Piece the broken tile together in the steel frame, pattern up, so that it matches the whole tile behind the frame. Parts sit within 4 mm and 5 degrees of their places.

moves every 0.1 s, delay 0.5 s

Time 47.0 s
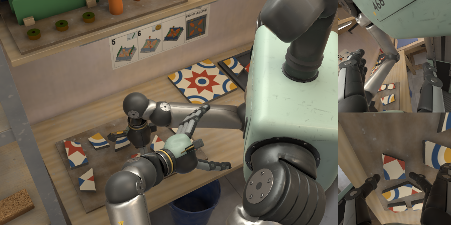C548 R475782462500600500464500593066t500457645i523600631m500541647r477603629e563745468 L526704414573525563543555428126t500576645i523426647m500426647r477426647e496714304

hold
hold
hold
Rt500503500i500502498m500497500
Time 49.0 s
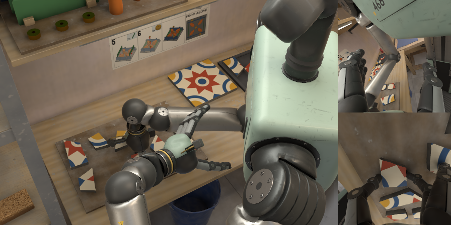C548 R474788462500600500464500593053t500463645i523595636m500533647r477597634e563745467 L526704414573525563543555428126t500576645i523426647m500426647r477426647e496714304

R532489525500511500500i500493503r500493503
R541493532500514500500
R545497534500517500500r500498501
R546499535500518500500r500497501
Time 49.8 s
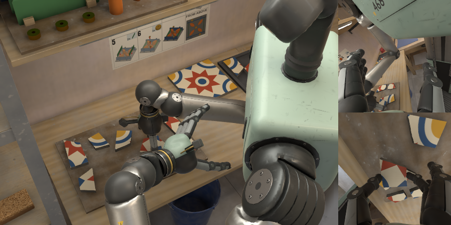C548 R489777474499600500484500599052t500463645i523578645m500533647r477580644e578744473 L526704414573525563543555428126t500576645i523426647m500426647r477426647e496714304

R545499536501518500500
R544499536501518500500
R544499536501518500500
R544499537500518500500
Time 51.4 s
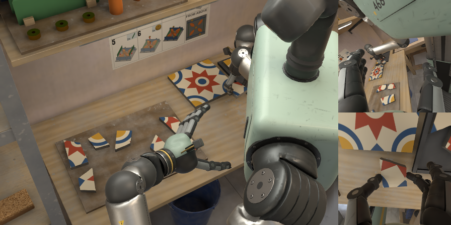C548 R569777538499600499581501558052t500463645i523578645m500533647r477577645e595741462 L526704415573525563543555428126t500576645i523426647m500426647r477426647e496713304

R515508512
R507503505
hold
R501499499
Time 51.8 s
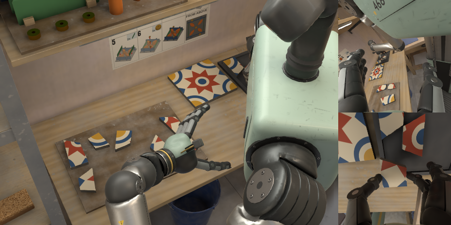C548 R588780553499600500587501549052t500463645i523578645m500533647r477577645e589742472 L526704415573525563543555428126t500576645i523426647m500426647r477426647e496714304

hold
hold
hold
hold
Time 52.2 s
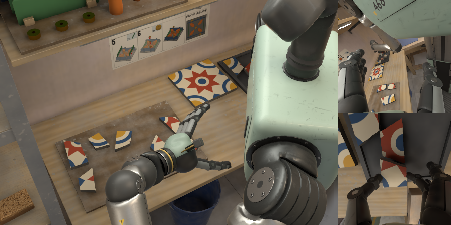C548 R594784558499600499587501549052t500463645i523578645m500533647r477577645e587742475 L526704415573525563543555428126t500576645i523426647m500426647r477426647e496714304

hold
R500499499
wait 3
R499500497
R498502496
R499503497
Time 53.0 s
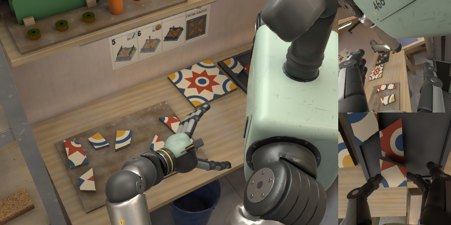C548 R593784558499600499587501549052t500463645i523578645m500533647r477577645e587742475 L526704415573525563543555428126t500576645i523426647m500426647r477426647e496714304

R500504499
R501506500
R502507499
R503504500
R504501502
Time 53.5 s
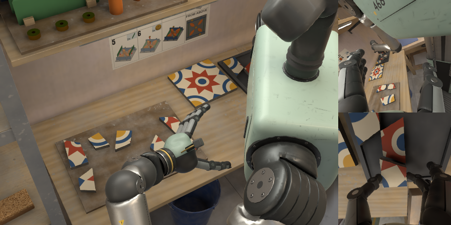C548 R593785557499600499587501549052t500463645i523578645m500533647r477577645e587742474 L526704415573525563543555428126t500576645i523426647m500426647r477426647e496714304

R503502501501500499500
R501504499501500498500
R500503498501500498500
R501502499
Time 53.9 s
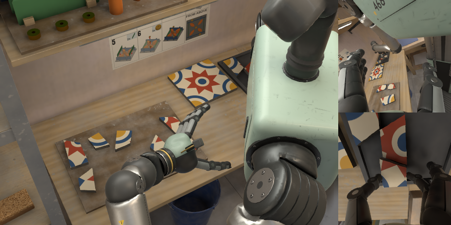C548 R593788557499600499587501549052t500463645i523578645m500533647r477577645e585743474 L526704415573525563543555428126t500576645i523426647m500426647r477426647e496714304

hold
hold
hold
R501500499t500505500m500493499
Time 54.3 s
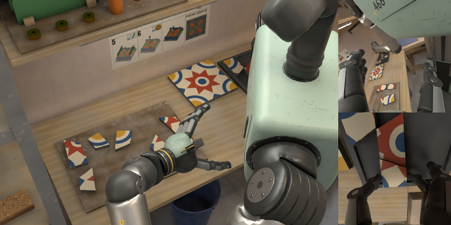C548 R593789558501600500587499549052t500463645i523578645m500533647r477577645e585743474 L526704415573525563543555428126t500576645i523426647m500426647r477426647e496714304

Rt500501500m500499500
Rt500499500m500501500
R501499499t500499500
R501497499t500499500m500501500
R501495499t500498500i500502499m500501500r500502499
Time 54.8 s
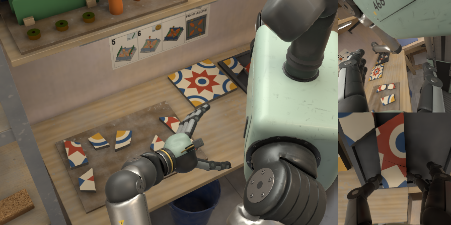C548 R593790558502600501587498549052t500463645i523578645m500533647r477577645e584743474 L526704415573525563543555428126t500576645i523426647m500426647r477426647e496714304

R500491499t500497500m500503500
R499487499m500502500
R497483497t500491500i500524485m500502500r500524485
R493481494t500496500r500524485
R484484488499497501500t500501500
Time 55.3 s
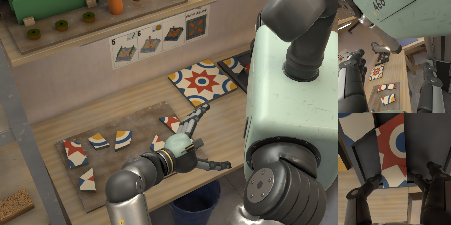C548 R593789558502600501587498549056t500462645i523578645m500536647r477577645e585743474 L526704415573525563543555428126t500576645i523426647m500426647r477426647e496714304

R476488482499493502500t500498500i500506495m500497500r500506495
R471493479499485502500t500503500i500499500m500491499r500499500
R470498478499477501500i500501499m500501500r500501499
R470500479500470500500t500502500i500501499m500501500r500501499
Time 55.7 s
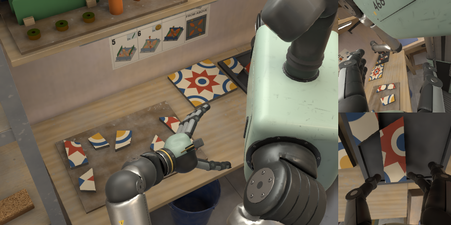C548 R592783557502600501587498549064t500456645i523591638m500538647r477591638e589742473 L526704415573525563543555428126t500576645i523426647m500426647r477426647e496714304

R470500479500467500500t500503500m500505500
R470500479499465501500m500503500
R470500479499464501500
R469500479500464500500
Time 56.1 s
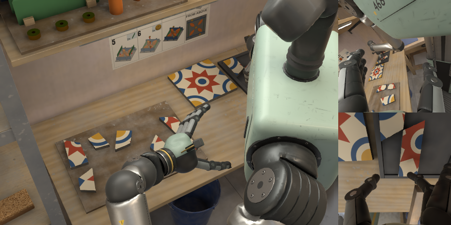C548 R581779550500600500577500564059t500456645i523601631m500533647r477600631e590742466 L526704415573525563543555428126t500576645i523426647m500426647r477426647e496714304

R470500478500464500500e499499486
R470500478500464501500
R471499479500465501500
R470499479499465500500
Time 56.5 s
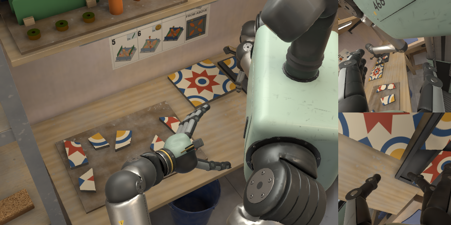C548 R569779542501600500543500590061t500459645i523602629m500537647r477602629e588743460 L526704415573525563543555428126t500576645i523426647m500426647r477426647e496714304

R470500480499464500500
R470500480500464501500
R470500479500464501500
R470500479499464500500
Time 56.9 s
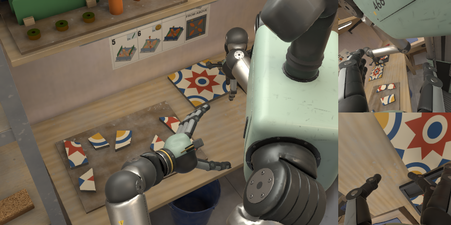C548 R553779532500600501481500598061t500459645i523602629m500538647r477602629e586743452 L526704415573525563543555428126t500576645i523426647m500426647r477426647e496714304

R470500479499464500500
R470500480500464501500
R470500480500464501500
R471500480499464500500
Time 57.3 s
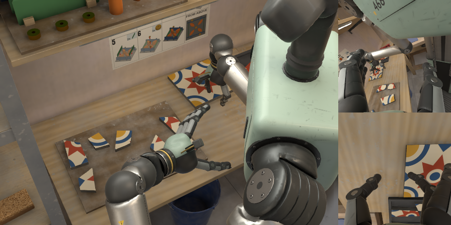C548 R539779523500600500432500573061t500459645i523602629m500538647r477602629e585742449 L526704415573525563543555428126t500576645i523426647m500426647r477426647e496714304

R471501479499464500500
R470503479499466500500
R471504480500468500500
R475504484500472501500
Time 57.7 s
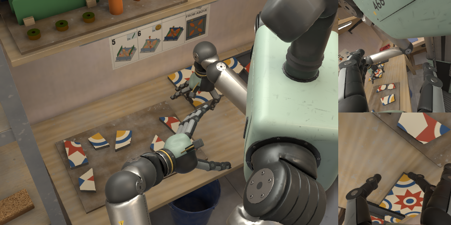C548 R527779515500600500406500533061t500459645i523602629m500538647r477602629e584743449 L526704415573525563543555428126t500576645i523426647m500426647r477426647e496714304

R481503487499477501500
R488502491499483500500
R494501495500489500500
R498500498500494501500
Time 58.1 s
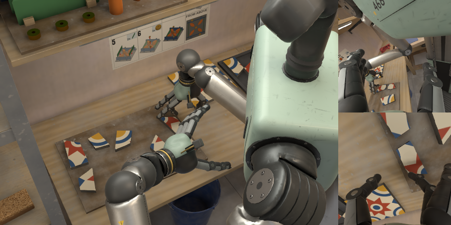C548 R511780505501600500404501473061t500459645i523602629m500538647r477602629e579744451 L526704415573525563543555428126t500576645i523426647m500426647r477426647e496714304

hold
hold
hold
hold
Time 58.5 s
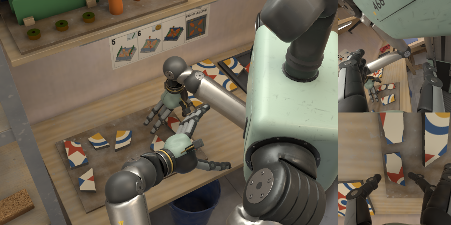C548 R504781500501600500417501444061t500459645i523602629m500538647r477602629e576744451 L526704414573525563543555428126t500576645i523426647m500426647r477426647e496714304

hold
hold
R501500501
hold
hold
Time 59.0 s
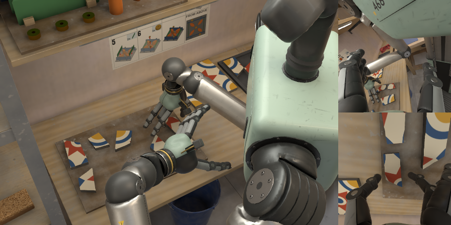C548 R503782500500600500419500441061t500459645i523602629m500538647r477602629e576744450 L526704414573525563543555428126t500576645i523426647m500426647r477426647e496714304

hold
R502502501t500503500m500497500
R503505502m500496500
R503508502t500506499i500496504m500490499r500496504
R502511501t500502500i500501500m500499500r500501500
R502512500
R501510500
R501507500
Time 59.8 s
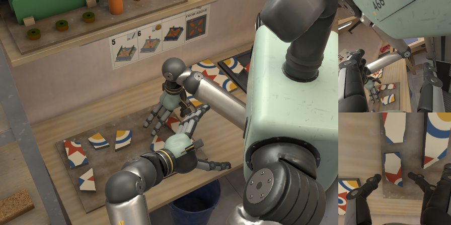C548 R503783500500600500419500441058t500461645i523602629m500536647r477602629e576744450 L526704414573525563543555428126t500576645i523426647m500426647r477426647e496714304

R501504500
hold
hold
hold
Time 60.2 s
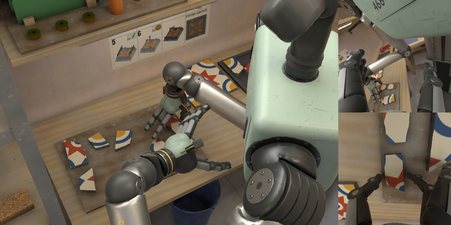C548 R504788500500600500419500441054t500463645i523602630m500534647r477602630e578744450 L526704415573525563543555428126t500576645i523426647m500426647r477426647e496714304

Rt500504500m500496500
Rt500505500m500495500
Rt500505500m500495500
Rt500505500m500495500
Rt500505500m500495500
Rt500505500m500495500
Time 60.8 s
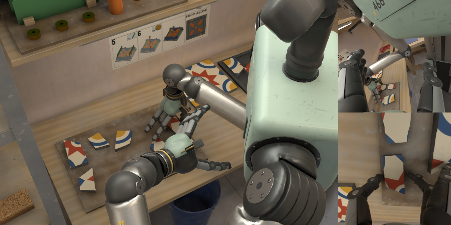C548 R504789500500600500419500441053t500463645i523602630m500534647r477602630e578744450 L526704415573525563543555428126t500576645i523426647m500426647r477426647e496714304

Rt500501500m500499500
Rt500504499i500500499m500494499r500500499
Rt500507498i500497502m500489497r500497502
Rt500510498i500494505m500486496r500494505
